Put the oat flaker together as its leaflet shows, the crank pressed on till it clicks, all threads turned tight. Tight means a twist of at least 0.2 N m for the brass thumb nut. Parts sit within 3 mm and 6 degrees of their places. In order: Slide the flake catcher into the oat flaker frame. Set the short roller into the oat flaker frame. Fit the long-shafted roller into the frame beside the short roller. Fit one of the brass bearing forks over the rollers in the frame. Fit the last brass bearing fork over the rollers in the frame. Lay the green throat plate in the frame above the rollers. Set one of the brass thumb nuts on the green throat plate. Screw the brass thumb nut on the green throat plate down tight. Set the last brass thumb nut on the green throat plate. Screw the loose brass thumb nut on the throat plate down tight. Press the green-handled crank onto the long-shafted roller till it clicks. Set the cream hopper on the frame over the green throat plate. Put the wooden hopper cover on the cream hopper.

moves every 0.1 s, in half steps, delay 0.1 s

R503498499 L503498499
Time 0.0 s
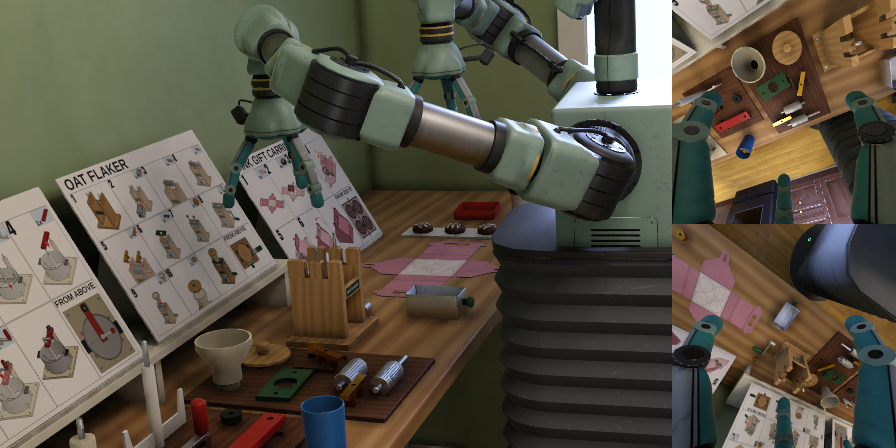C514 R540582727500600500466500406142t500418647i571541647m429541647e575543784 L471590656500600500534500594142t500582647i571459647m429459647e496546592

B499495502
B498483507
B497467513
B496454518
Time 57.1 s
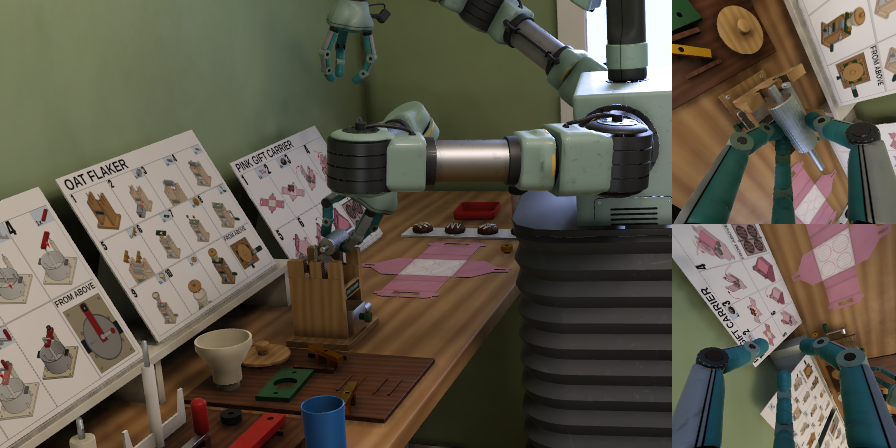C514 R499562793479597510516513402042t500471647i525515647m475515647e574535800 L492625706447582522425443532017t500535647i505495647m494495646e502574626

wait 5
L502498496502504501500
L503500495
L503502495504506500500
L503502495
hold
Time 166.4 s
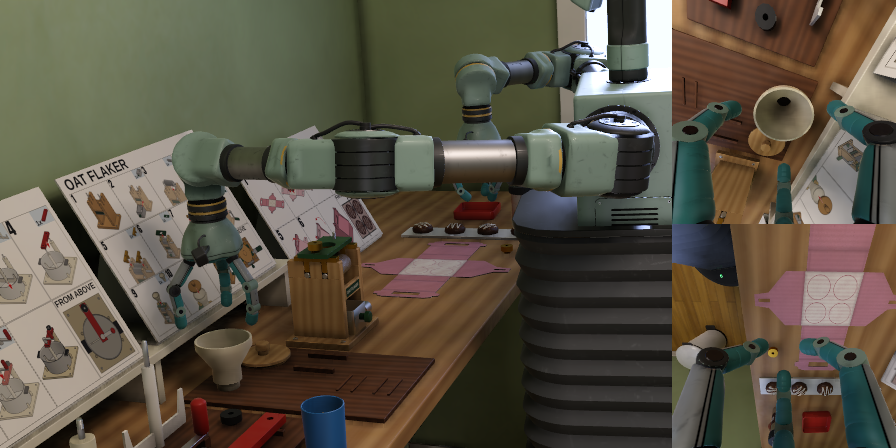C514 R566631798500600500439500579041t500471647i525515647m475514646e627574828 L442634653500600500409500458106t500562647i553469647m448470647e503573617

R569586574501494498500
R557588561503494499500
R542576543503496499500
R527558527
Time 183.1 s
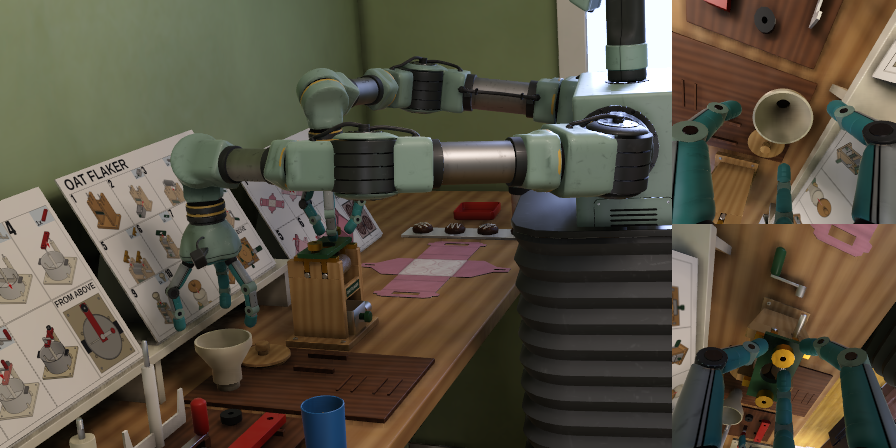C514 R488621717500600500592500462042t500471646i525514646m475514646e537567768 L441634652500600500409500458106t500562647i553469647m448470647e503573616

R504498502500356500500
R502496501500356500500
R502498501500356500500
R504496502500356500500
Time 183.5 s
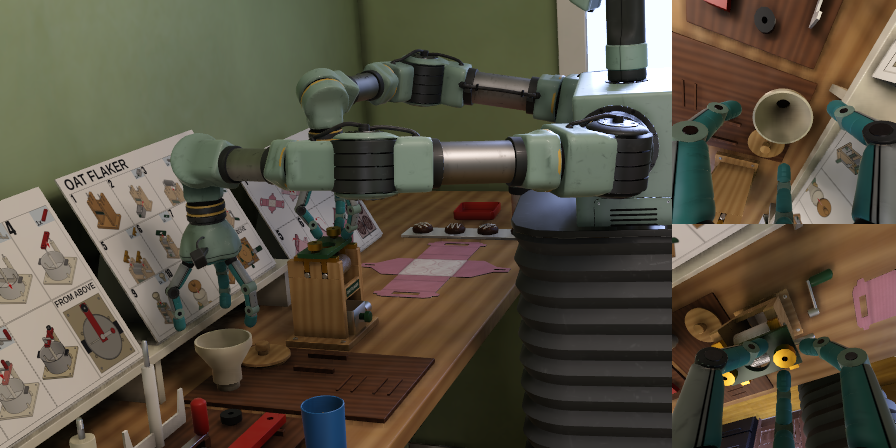C514 R488622717500600500591500542042t500471646i525514646m475514646e538564768 L441634652500600500409500458106t500562647i553469647m448470647e503573616

R504496502500356500500
R504496502500356500500
R504498502500354500500t500503500i497498500m503499500
R504498502500354500500t500503499i496498499m505498499e499494493
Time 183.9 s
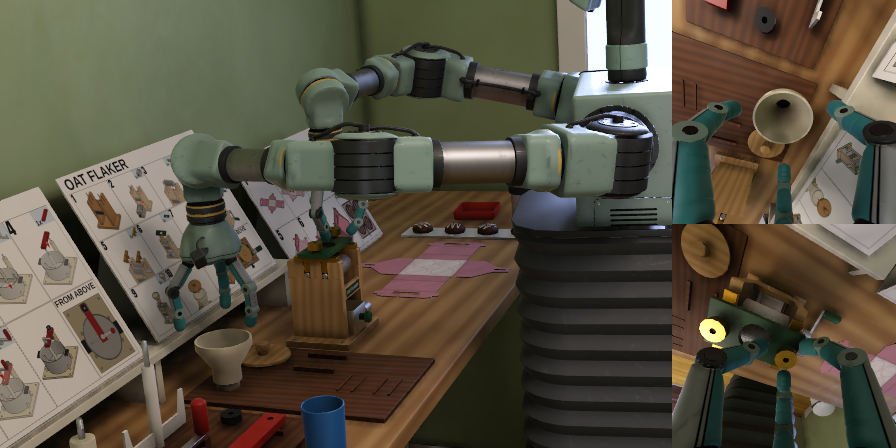C514 R488621717500600500530500595041t500471646i525514646m475514646e538560767 L441634652500600500409500458106t500562647i553469647m448470647e503573616

R504498502500354500500t500503500i498499500m503499500
R504498502500356500500t500504499i496498499m505497499
R504498502500356500500t500508497i490494496m510494496
R504496500500356500500t500501500i498499500m503498500
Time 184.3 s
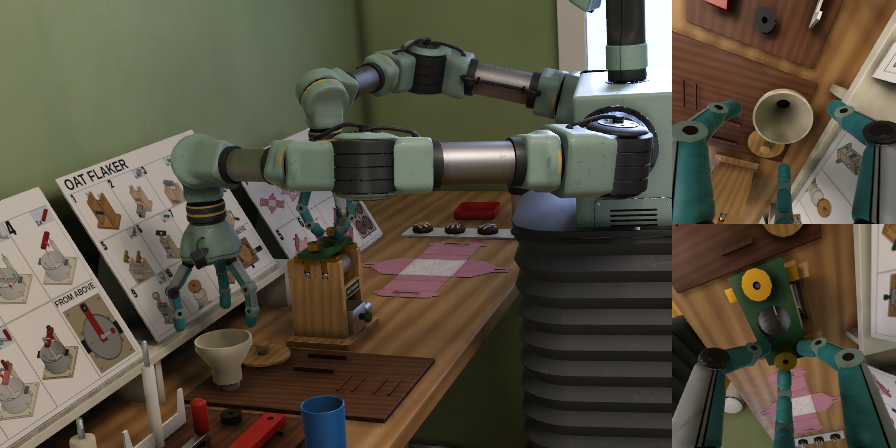C514 R488621717500600500450500587032t500476646i521512646m480512646e539558767 L441634652500600500409500458106t500562647i553469647m448470647e503573616

R504498502500356500500t500504499i495497498m506497498
R503496499500356500500t500506499i492495497m510495496
R502498501500366500500t500509496i489493494m513493493
R503496499500406500500t500509497i488493495m515493493
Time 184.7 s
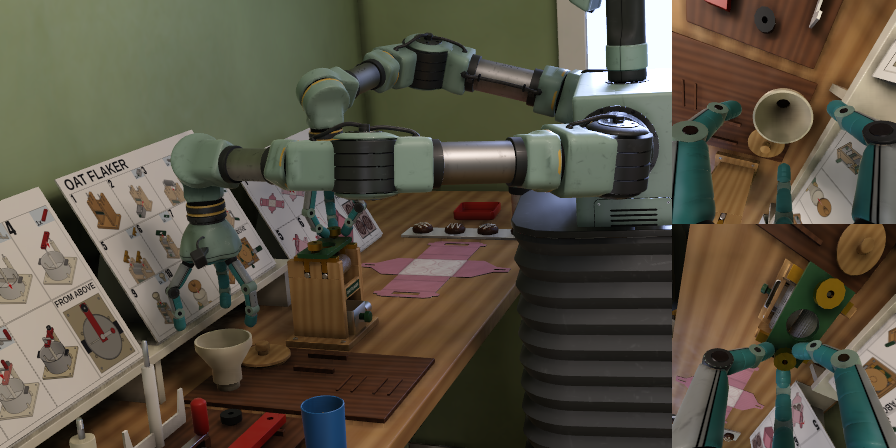C514 R488622717500600500402500522021t500482644i515509644m482508645e539556766 L441634652500600500409500458106t500562647i553469647m448470647e503573616

R503496499500450500500
Rm515495494
R503496499500496500500
Rm516496493
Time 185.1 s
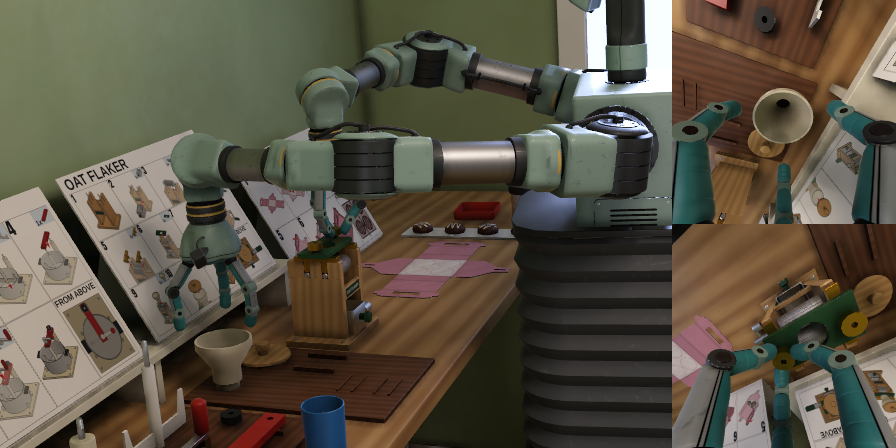C514 R488621717500600500400500491020t500482644i514508644m482507645e539555766 L441634652500600500409500458106t500562647i553469647m448470647e503573616

hold
hold
R503498499500530500500
R503498499500574500500
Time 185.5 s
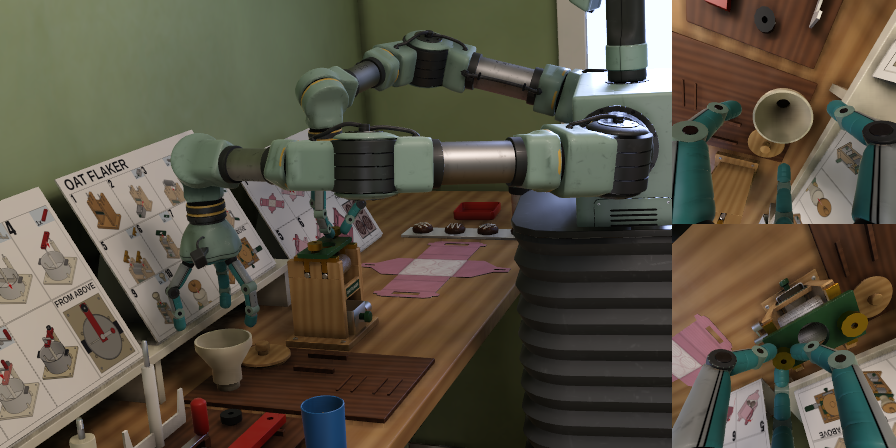C514 R488621717500600500400500490020t500482645i515508644m482507645e539555766 L441634652500600500409500458106t500562647i553469647m448470647e503573616

R503498499500616500500e495522502
R503498499499638502500
R503498499499644502500
R503498499499646502500
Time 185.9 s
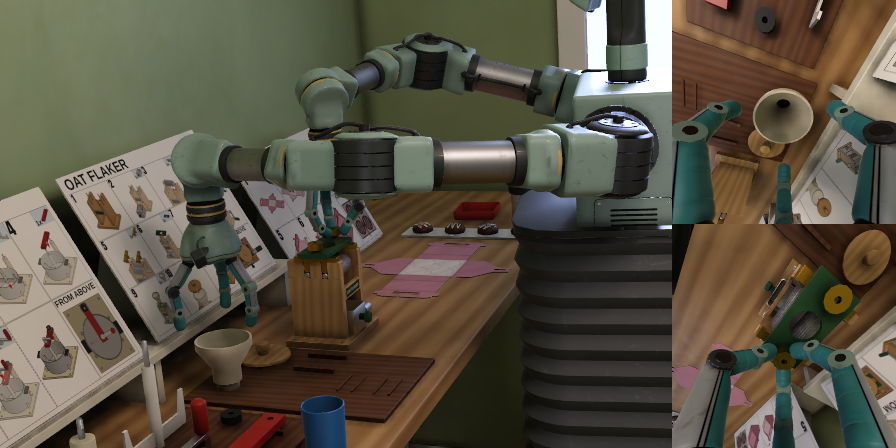C514 R488621717500600500413500549020t500482645i516507644m484509645e539558767 L441634652500600500409500458106t500562647i553469647m448470647e503573616

R504498500500646500500i487496494m513493493
R504498500498646499500i487498494m513491493
R504498500500646500500i486499494m512489493
R504498500500646500500
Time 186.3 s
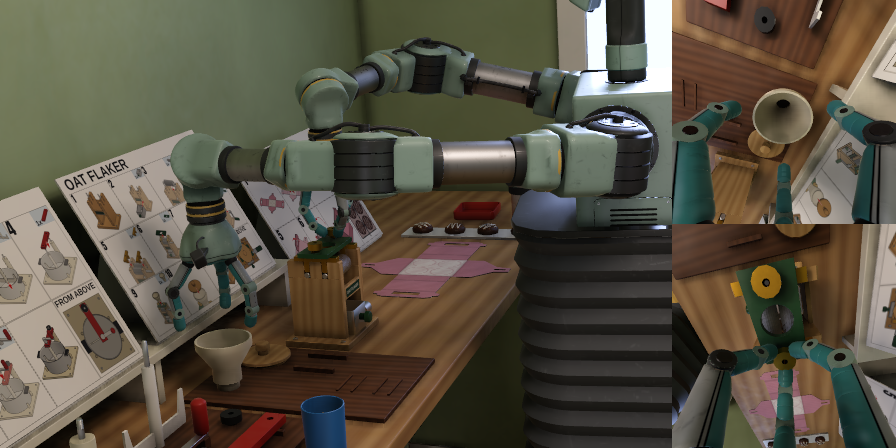C514 R488622717500600500467500595019t500483644i516506644m485511645e538559767 L441634652500600500409500458106t500562647i553469647m448470647e503573616

R504498500500646500500i485499494m511488493
R507498499499644502500
R507498499499644502500i485499493e495526502
R507498499500644500500
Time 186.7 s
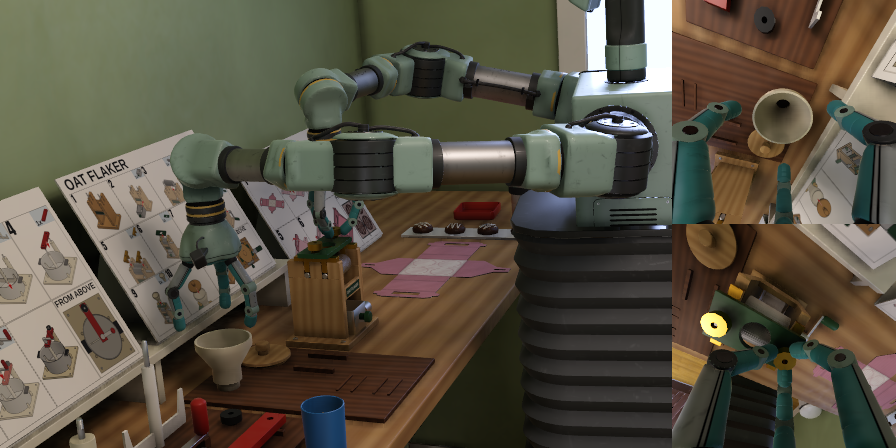C514 R488622717500600500557500582019t500483644i516507644m484510645e538562768 L441634652500600500409500458106t500562647i553469647m448470647e503573616

R508498497498644499500i485500493
R508498497498644499500
R506498496500644500500
R506498496500644500500e492530494
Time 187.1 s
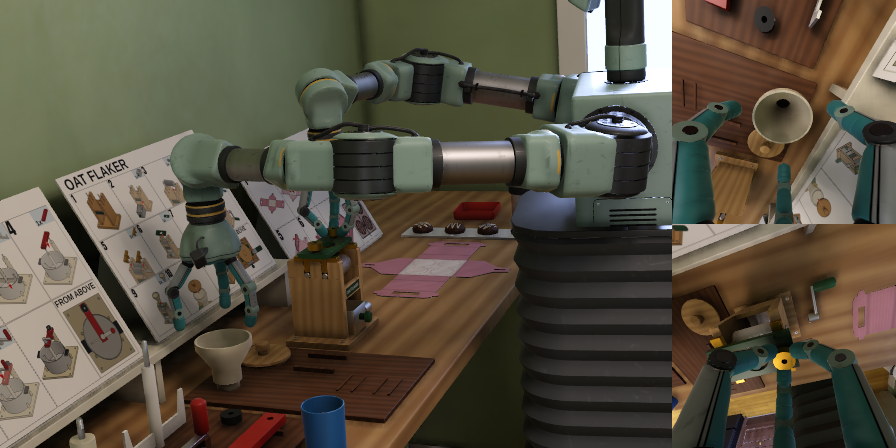C514 R488622718500600500599500514019t500483645i515507644m484509645e538565768 L441634652500600500409500458106t500562647i553469647m448470647e503573616

R507498495500644500500
R505498494498644499500i485501494m511489493
R504498495498644499500
R504498495500644500500
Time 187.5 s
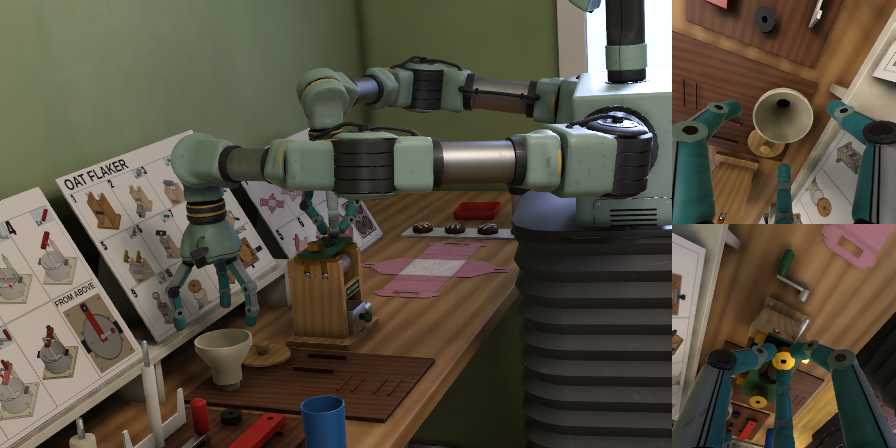C514 R488622718500600500578500437019t500482645i515508644m483508645e537570769 L441634652500600500409500458106t500562647i553469647m448470647e503573616

R503498495500644500500
R503498495500644500500
R502498496500644500500t500509496i488498495m512492493e494536490
R501498498500644500500t500509496i490497495m512493494
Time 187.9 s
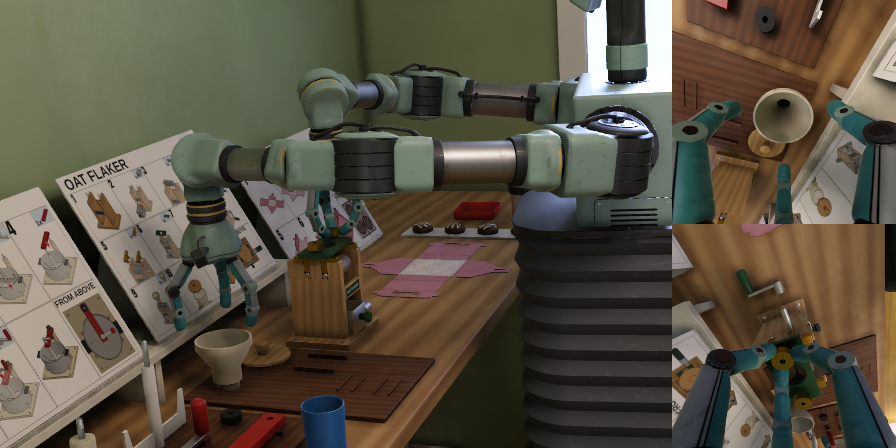C514 R489622717500600500506500400020t500481645i513510644m482506645e536574768 L442634652500600500409500458106t500562647i553469647m448470647e503573616

R501498498500644500500t500504498i495499498m506497497
R501498498499644502500t500499500i501500500m501500500
R503498499499588502500t500498500i501501500m499500500
R502498501500500500500t500497500i502502500m498501500
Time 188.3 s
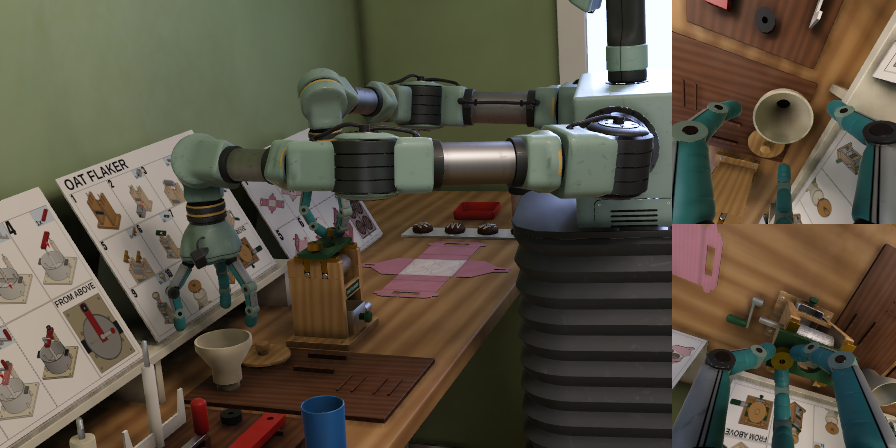C514 R488622717500600500432500427022t500480645i514509644m482508646e535579767 L441634652500600500409500458106t500562647i553469647m448470647e503573616

R504498502500416500500t500497500i503503500m497501500
R503496504500372500500t500492500i508504501m493505500
R504496502500358500500t500493501i509504502m493506501
R504496502500356500500i508503502e501478498
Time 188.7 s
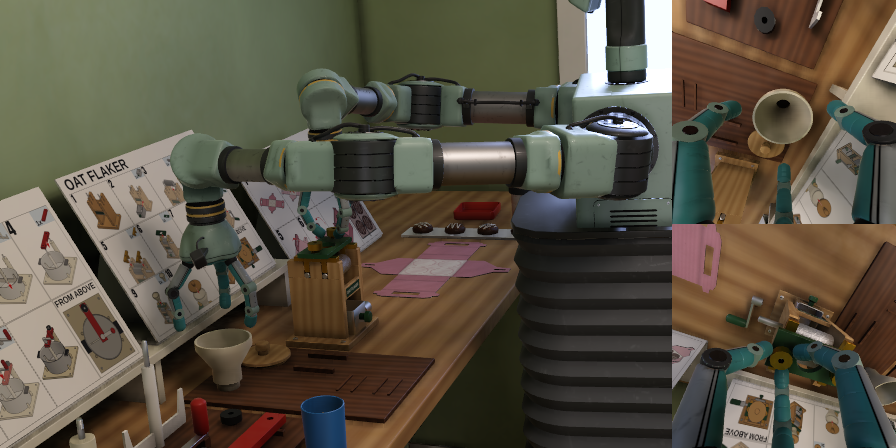C514 R488622717500600500465500406033t500474645i519513645m477510646e536575768 L441634652500600500409500458106t500562647i553469647m448470647e503573616

R504498502500356500500t500497501i506502502m498503501
R504498502500356500500m499502500
R504498502500354500500
R504498502500354500500
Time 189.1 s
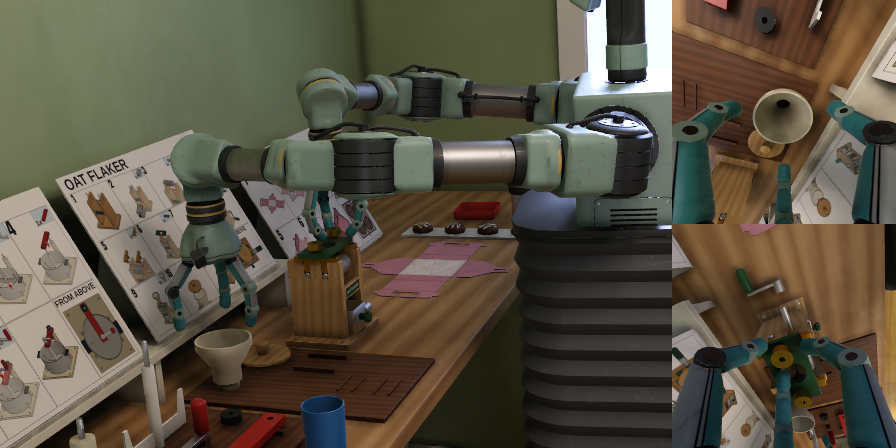C514 R488622717500600500545500411044t500470646i526515647m474515647e536571768 L441634652500600500409500458106t500562647i553469647m448470647e503573616

R504496502500356500500
R504498502500356500500
R504496502500356500500
R504498500500356500500
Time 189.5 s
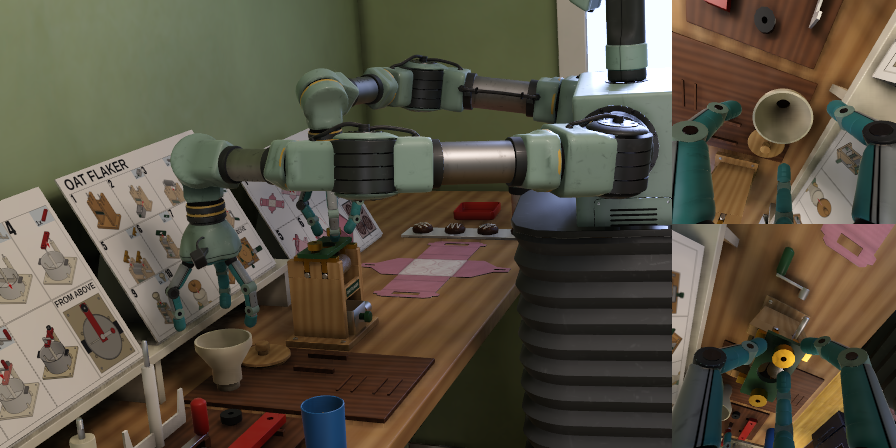C514 R488622717500600500596500473045t500469646i526515647m473515646e537566768 L441634652500600500409500458106t500562647i553469647m448470647e503573616

R504496500500356500500e501486494
R504498502500356500500
R504496502500356500500
R502498501500354500500
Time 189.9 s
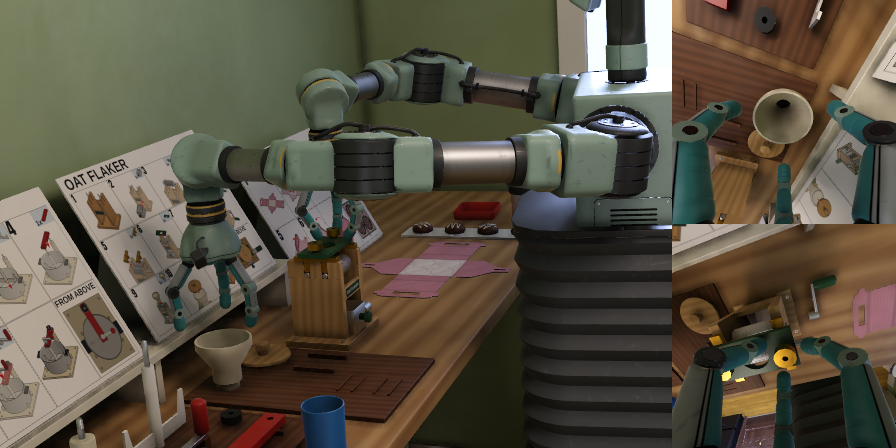C514 R488622717500600500590500544045t500469646i526515647m473515646e538564768 L441634652500600500409500458106t500562647i553469647m448470647e503573616

R504498502500354500500
R504498502500354500500i499499500
R504496502500356500500t500505500i496498500m504498500
R504496502500356500500
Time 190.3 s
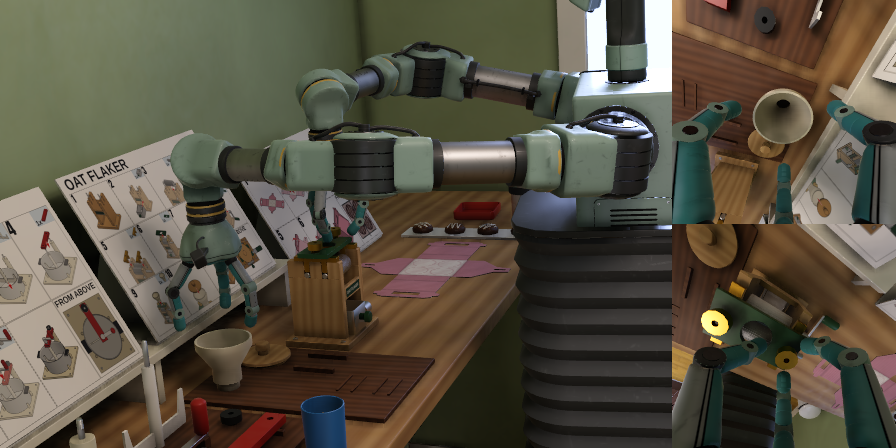C514 R488622717500600501528499596045t500469646i526515647m473515646e538560767 L441634652500600500409500458106t500562647i553469647m448470647e503573616

R504498502500356500500m504498500
R504498502498356499500t500502499i495497498m504498499
R504498502500356500500t500506498i490494496m509495497e498500495
R502496501500356500500t500500501i500499500m500500501
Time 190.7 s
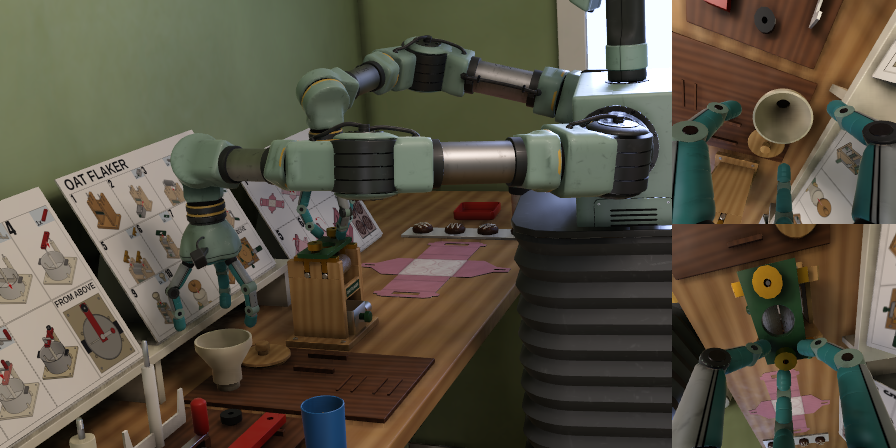C514 R488622717500600500440500580033t500475646i520512646m478512646e539557767 L441634652500600500409500458106t500562647i553469647m448470647e503573616

R502496501500356500500t500503501i498499501m502499501
R502496501500356500500t500502501m497502501
R504498502500384500500t500505500i497499501m499501500
R504498502500428500500t500505500i497498500
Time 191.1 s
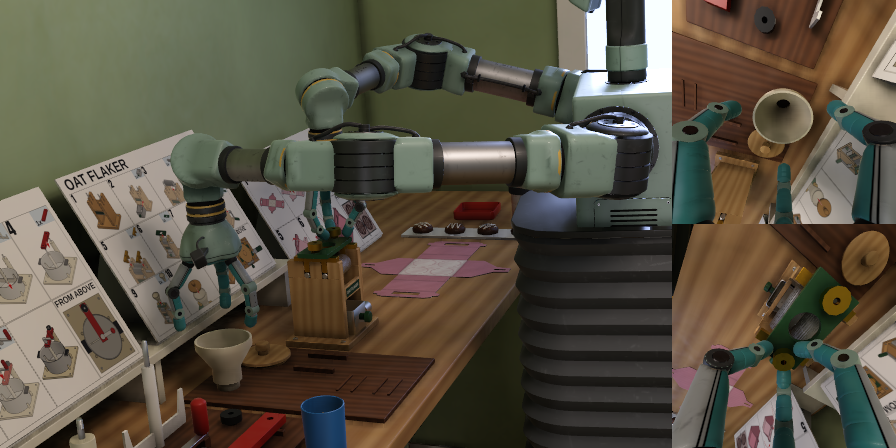C514 R488622717500600500401500511028t500479647i518510646m480512646e539556766 L441634652500600500409500458106t500562647i553469647m448470647e503573616

Rt500505500i496498500
Rt500501500i496497500
Rt500499500i496498500
Rt500502499i499500500
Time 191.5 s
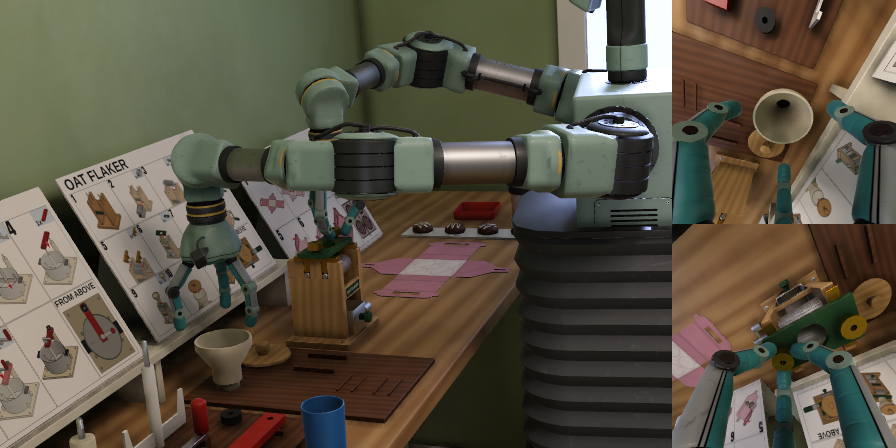C514 R488622717500600500401500489024t500482647i514508647m479512646e539556766 L442634652500600500409500458106t500562647i553469647m448470647e503573616

R504498502500510500500t500508497i494497496m507496497
R504498502500550500500t500512495i490494494m512493495
R503498504500594500500t500509497i492495496m508495497
R503498504500628500500t500509496i490495495m508495497
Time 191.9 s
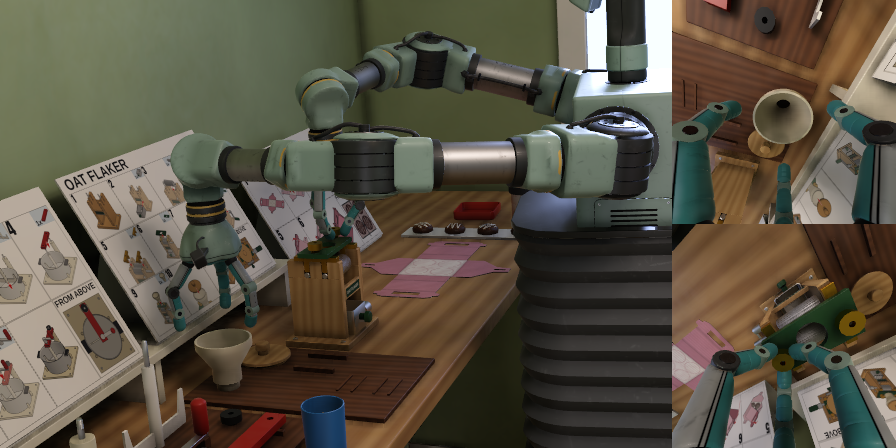C514 R488622717500600500401500511019t500483646i514507646m482512645e539556766 L441634652500600500409500458106t500562647i553469647m448470647e503573616

R504498502500642500500i489495494m507494496
R505498503500644500500t500510495i487494493m509492495
R505498503500646500500t500511495i485493492m510491495e495520502
R505496503500644500500t500512495i484492491m511490494
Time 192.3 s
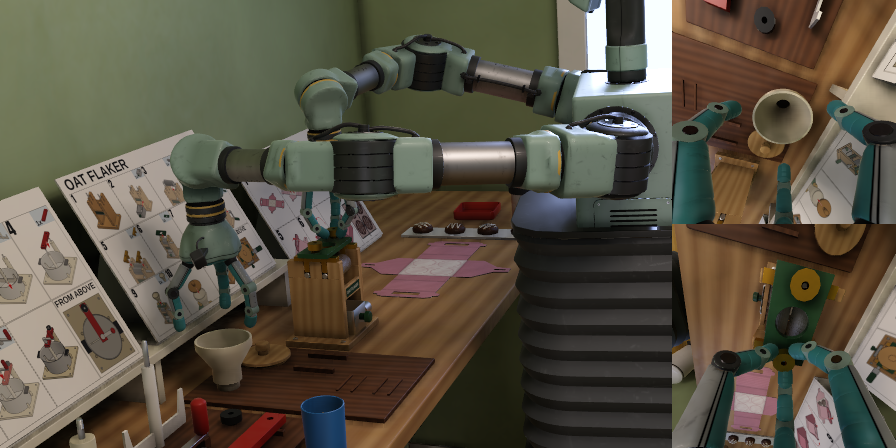C514 R488622717500600500432500573019t500484646i514507646m483512645e539557766 L441634652500600500409500458106t500562647i553469647m448470647e503573616

R508496502500646500500
R508498502500644500500t500512494
R509498500500644500500i483493491
R509498500500644500500
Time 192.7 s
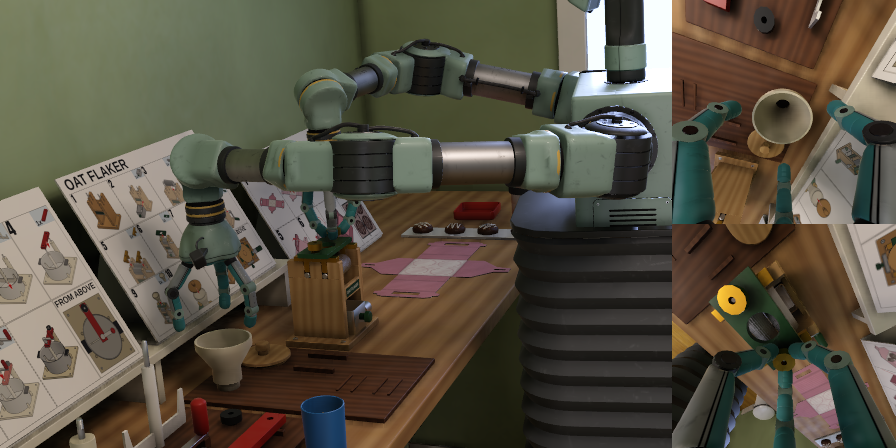C514 R487622717500600500518500598018t500484646i514507646m483512645e538560767 L441634652500600500409500458106t500562647i553469647m448470647e503573616

R510496498500646500500e494526499
R510496498500646500500m510489494
R511498496498644499500
R509498495498644499500
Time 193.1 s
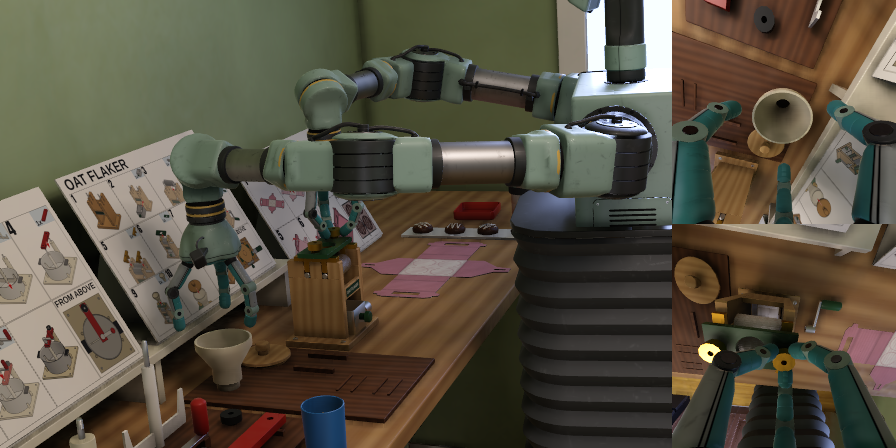C514 R488622718499600500585500553018t500484646i514507646m483511645e538563768 L441634652500600500409500458106t500562647i553469647m448470647e503573616

R510498494498644499500
R508496493500644500500i482494490m509489494
R508496493500644500500
R506498492498644499500e492530494
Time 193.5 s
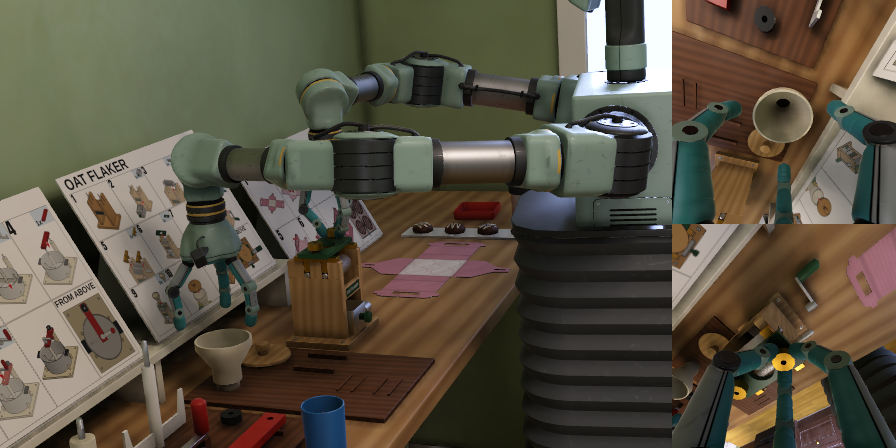C514 R488622718499600501596501474018t500484646i514507646m483511645e537566769 L441634652500600500409500458106t500562647i553469647m448470647e503573616

R506498492498644499500e492534494
R504498493498644499500e491534491
R502496492500644500500e492534489
R502496492500644500500e494530490
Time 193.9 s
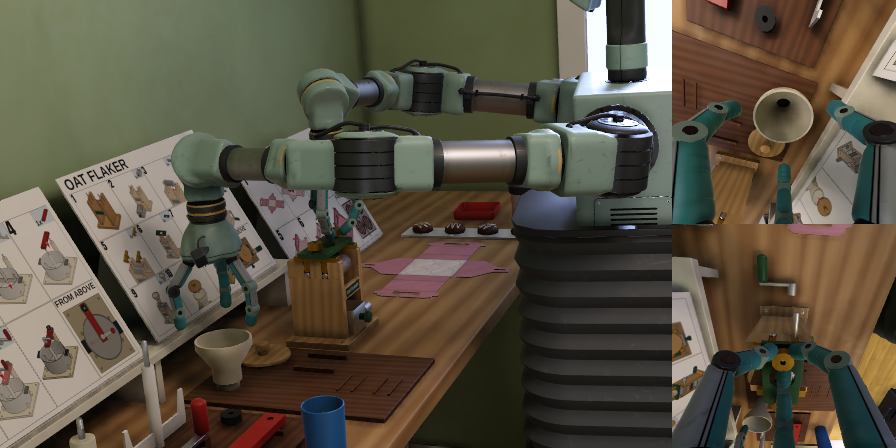C514 R489622718500600500546500411018t500483646i513506646m483510645e537571769 L442634652500600500409500458106t500562647i553469647m448470647e503573616

R501496494499644502500e492532489
R500498496499644502500
R500496496499644502500t501509496i488496494m507493496
R499496497500644500500t500503499i496499499m502498499
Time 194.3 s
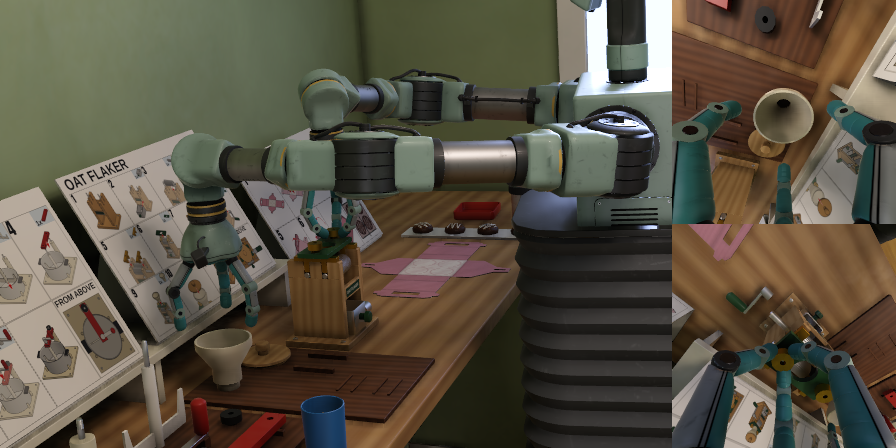C514 R489622717500600500466500406019t500483646i513507646m482510645e536576768 L442634652500600500409500458106t500562647i553469647m448470647e503573616

R499496497500624500500t500499500i501500500m499500500
R500498500500544500500t500498500i502501500m498501500
R502498501499454502500t500497500i502502500m497502500
R503498504499388502500t500496499i504504499m496502500
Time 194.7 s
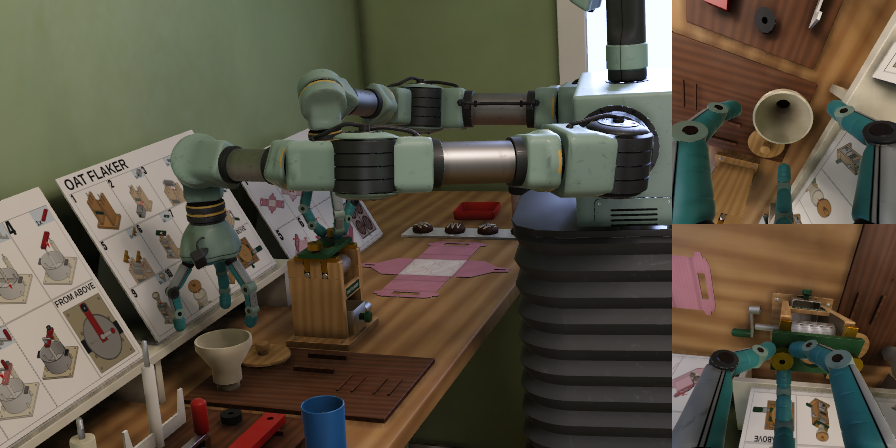C514 R488622717500600500433500426024t500480647i516507646m480511645e535578767 L441634652500600500409500458106t500562647i553469647m448470647e503573616

R503496504499362502500t500490499i510507500m493504501
R504496502500356500500t500490499i509506500m495503501
R504496502500356500500t500494500m498502501
R504498502500356500500t500499501i502502501e500478496
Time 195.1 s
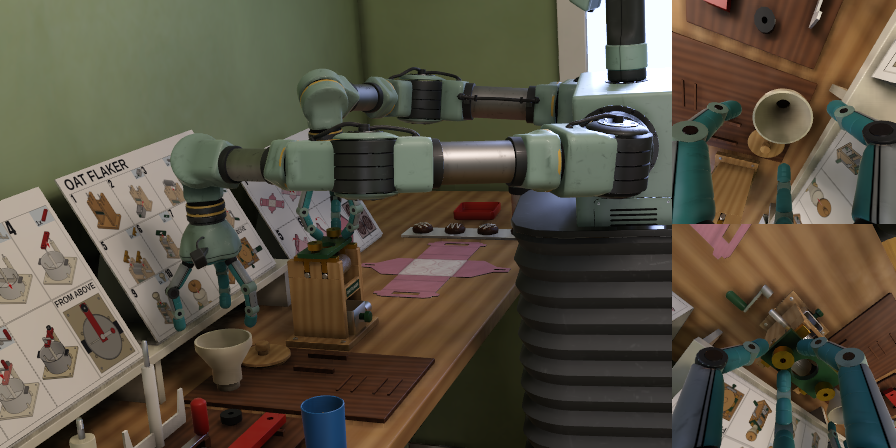C514 R488622717500600500496500400041t500470646i524513646m475514646e536574768 L441634652500600500409500458106t500562647i553469647m448470647e503573616

R504498502500356500500t500501500
R504498502500356500500t500501500
R502496501500356500500
R504496502500356500500
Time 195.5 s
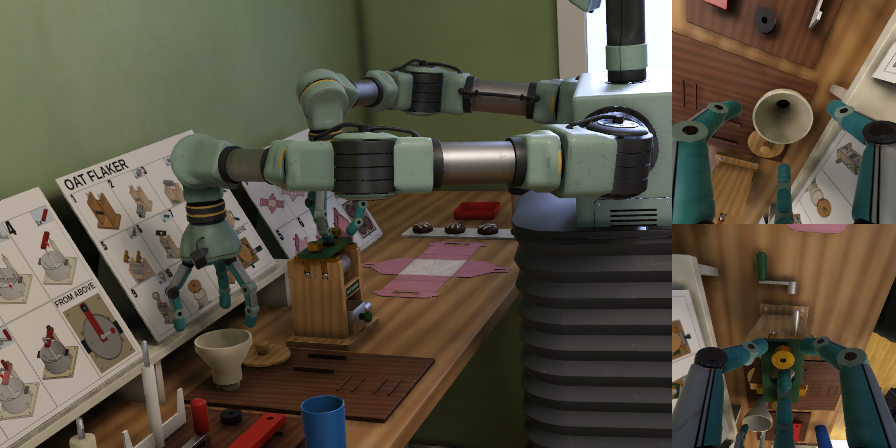C514 R488622717500600500577500437042t500471646i525514647m475515647e537569768 L441634652500600500409500458106t500562647i553469647m448470647e503573616

R502496501500354500500
R504498500500354500500m499500500
R504498502500354500500
R504498502499356502500e500488496
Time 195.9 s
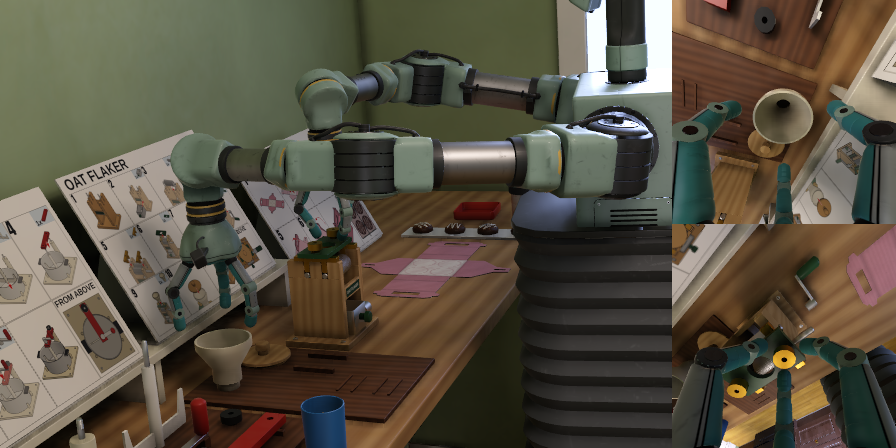C514 R488622717500600500599500515042t500471646i525514647m475515647e538564768 L441634652500600500409500458106t500562647i553469647m448470647e503573616

R504496502499356502500
R504496502500356500500
R504498502500356500500
R504498502500356500500
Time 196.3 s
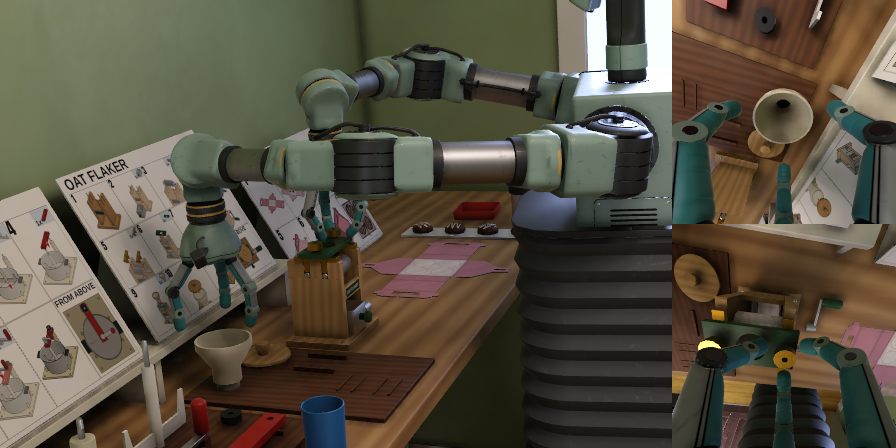C514 R488622717500600500556500583042t500471646i525514647m475515647e538561768 L441634652500600500409500458106t500562647i553469647m448470647e503573616

R504498502500356500500t500504500i497498500m503498500
R504498502500356500500t500503499i495497498m505497498
R504498502500354500500t500503500i498499500m503498500
R502496501500354500500t500504499i494497498m505497498e499496493
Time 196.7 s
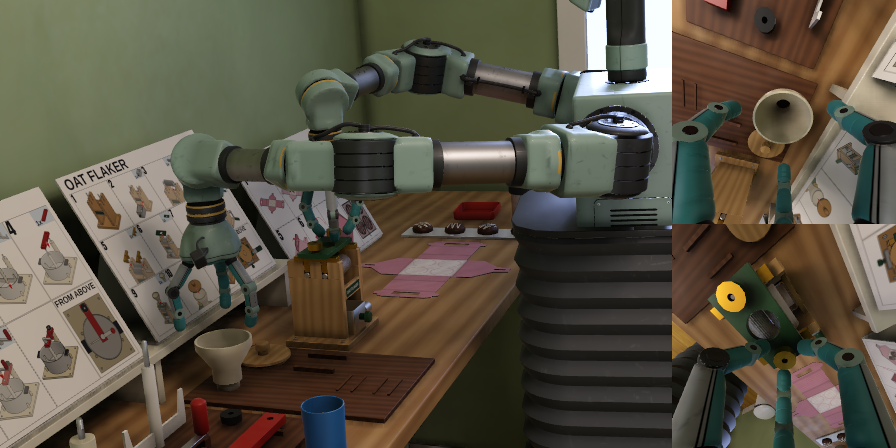C514 R488622717500600500488500599035t500474646i522512646m478513646e539559767 L441634652500600500409500458106t500562647i553469647m448470647e503573616

R504496502500356500500t500508497i490494496m510495496
R504498502500356500500t500502499i497498499m502499499
R504498502500356500500t500502502i500500502m500500502
R504498500500354500500i504502503m495503503
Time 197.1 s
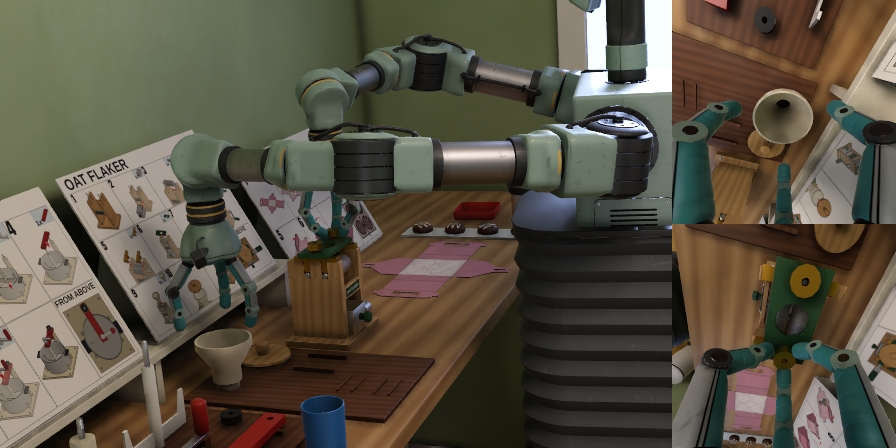C514 R488622717500600500413500549026t500478645i517510645m482510645e539557767 L441634652500600500409500458106t500562647i553469647m448470647e503573616

R504496500500366500500i503502502
R504496502500406500500t500505500
R504498502500450500500t500506500
Rt500506500
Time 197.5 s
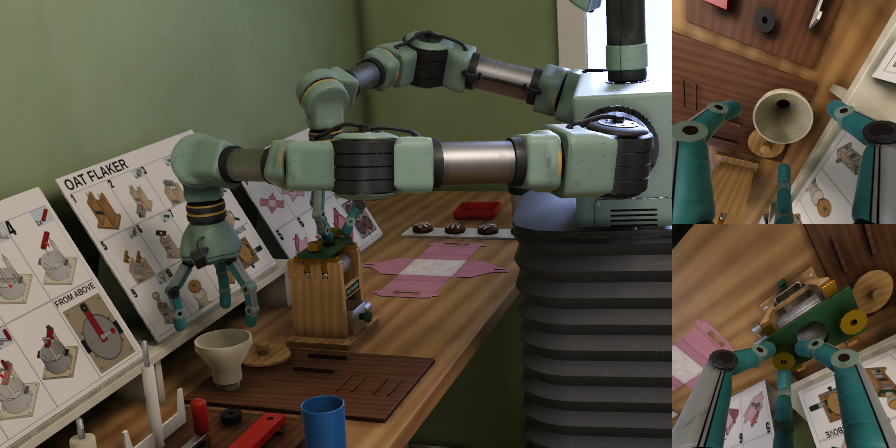C514 R488622717500600500400500490028t500482647i520512647m478512647e539555766 L441634652500600500409500458106t500562647i553469647m448470647e503573616

Rt500502499i496498499m503498499
R501498503t500506496i491495496m508495497
Rt500510494i485491493m514492494
Rt500513494i485491492m515492493
